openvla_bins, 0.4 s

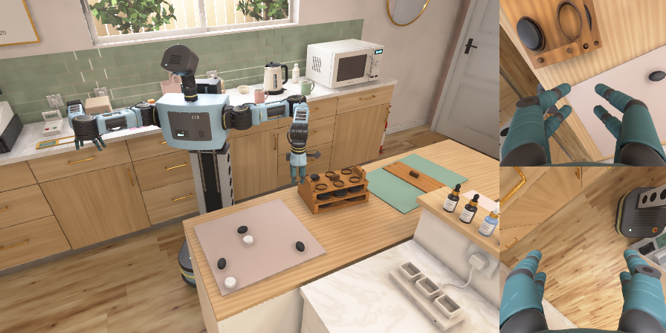R -846 -107 1586, 4 84 54, 99 6 -16, 112, tips 19 -66 131, 19 66 131, -19 66 131, -19 -66 131. L 203 49 1278, 5 84 54, -3 55 -84, 33, tips 18 25 131, 19 -24 131, -19 -25 131, -19 25 131. Base. Camera 916, -4 -84 -54

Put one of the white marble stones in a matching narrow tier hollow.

128 128 128 128 128 128 255 128 128 128 128 128 128 128 128 128 128 128 128 68 190 100 130 159 148 74 128 128 128 128 128 128 128 128 128 128 128 128 128 128 128
